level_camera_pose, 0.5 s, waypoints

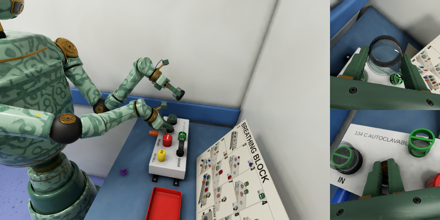R 54 516 657, 71 65 26, 33 1 -94, 11. L 80 364 743, 81 57 -8, 13 -31 -94, 53. Camera 1474, 3 53 84, 100 -5 0
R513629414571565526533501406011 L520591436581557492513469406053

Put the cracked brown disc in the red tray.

R512616399572565525532501405008 L520591436581557492513469406043
